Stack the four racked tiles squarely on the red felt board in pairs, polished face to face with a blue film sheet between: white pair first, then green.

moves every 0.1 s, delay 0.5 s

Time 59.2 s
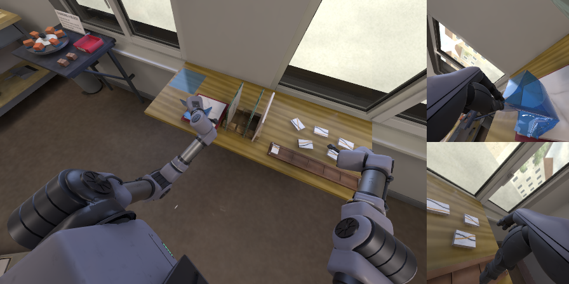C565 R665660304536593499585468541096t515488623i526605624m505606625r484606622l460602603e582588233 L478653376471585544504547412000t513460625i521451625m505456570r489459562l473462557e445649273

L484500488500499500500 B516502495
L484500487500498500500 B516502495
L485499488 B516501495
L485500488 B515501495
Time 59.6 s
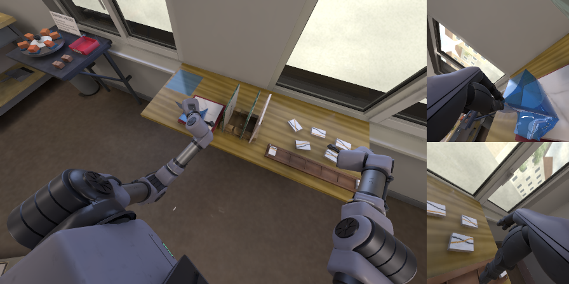C565 R668662302536593499586468540096t515488623i526605624m505606625r484606622l460602603e584591232 L475656372470585544504547412000t513460625i521451625m505456570r489459562l473462557e442653269

L487500489500499500500 B513501495
L488500490 B512501496
L490500492 B510501497
L493500494500499500500 B508501497
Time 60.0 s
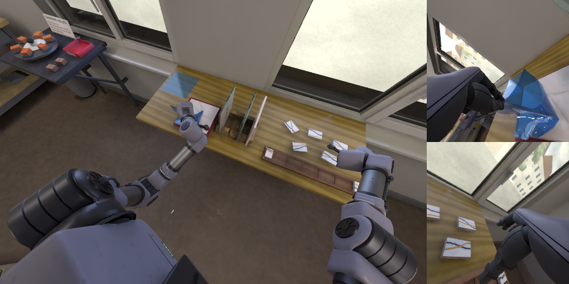C565 R659661305536593499585468541096t515488623i526605624m505606625r484606622l460602603e576589233 L460654367470585544507548412000t513460625i521451625m505456570r489459562l473462557e426651265

L494500495 B506500498
hold
L499501499
hold
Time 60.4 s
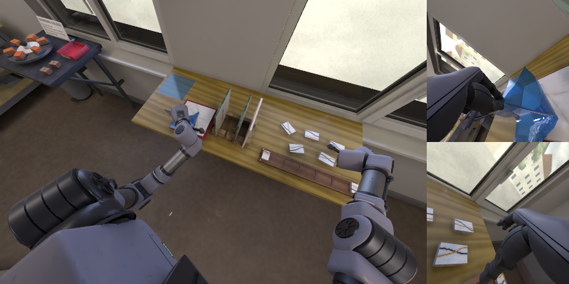C565 R664663301536593499585468541096t515488623i526605624m505606625r484606622l460602603e581591229 L459657359469585544507548412000t513460625i521451625m505456570r489459562l473462557e424653259

hold
hold
hold
hold
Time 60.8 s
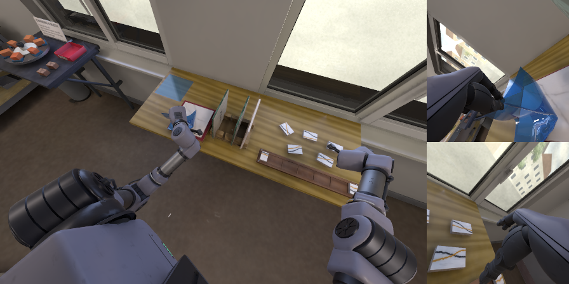C565 R663662304536593499585468541096t515488623i526605624m505606625r484606622l460602603e581590233 L456655360469585543509548413000t513460625i521451625m505456570r489459562l473462557e421651260

hold
hold
L500496501
L501491502
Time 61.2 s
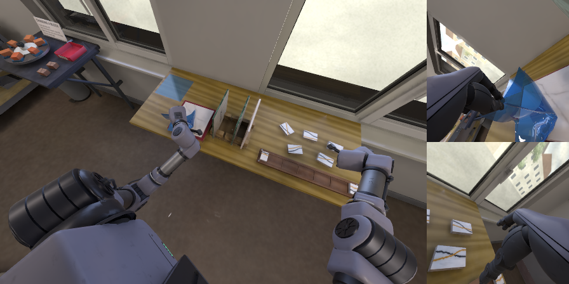C565 R663662304536593499585468541096t515488623i526605624m505606625r484606622l460602603e581590233 L456656360469585543508548413000t513460625i521451625m505456570r489459562l473462557e421651260

L502483505499499501500
L502477507498498501500
L504470510499498501500
L505466514499498501500
L507465518499497502500
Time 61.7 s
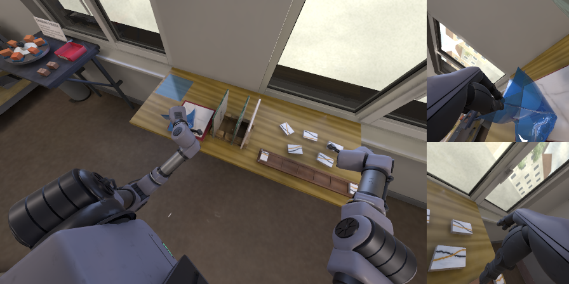C565 R663662304536593499585468541096t515488623i526605624m505606625r484606622l460602603e581590233 L456655361469585543508548413000t513460625i521451625m505456570r489459562l473462557e421651261

L508465523499497502500
L510470529499497503500
L512475533500497503500
L514482538500498502500
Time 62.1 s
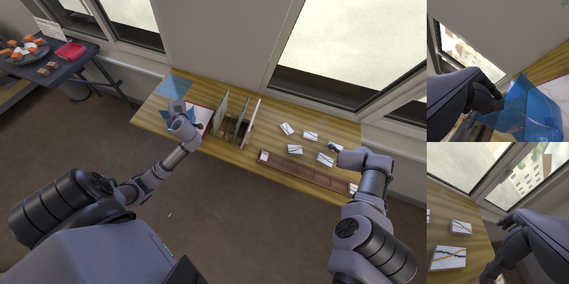C565 R663662304536593499585468541096t515488623i526605624m505606625r484606622l460602603e581590233 L457646363467585541510547412000t513460625i521451625m505456570r489459562l473462557e425651267

L515488542500498501500
L515495545
L517498548501499501500
L517501548501499501500
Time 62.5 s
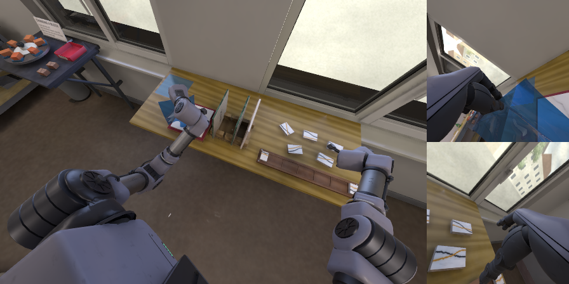C565 R663662304536593499585468541096t515488623i526605624m505606625r484606622l460602603e581590233 L460632372463585539512545412000t513460625i521451625m505456570r489459562l473462557e435648282

L517502547501499501500
L516503545502499500500
L517505544
L516509541503500499500
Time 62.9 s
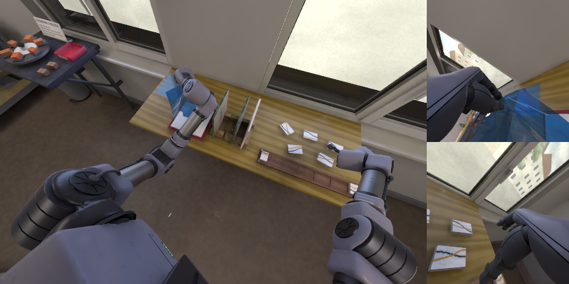C565 R663662304536593499585468541096t515488623i526605624m505606625r484606622l460602603e581590233 L466627389460584537514545412000t513460625i521451625m505456570r489459562l473462557e446641296

L515512537
L513516531503501499500
L511519524503501499500
L508522515
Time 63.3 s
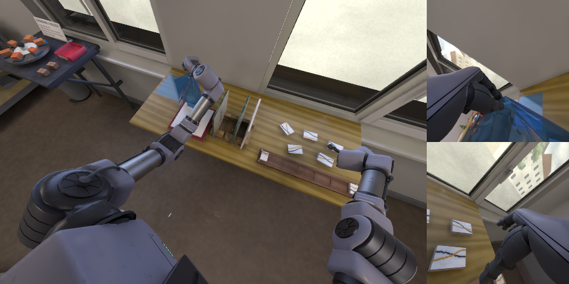C565 R663662304536593499585468541096t515488623i526605624m505606625r484606622l460602603e581590233 L472627409458583537515546413000t513460625i521451625m505456570r489459562l473462557e457631307

L504522506502501499500
L499521496
L494518487
L491513478
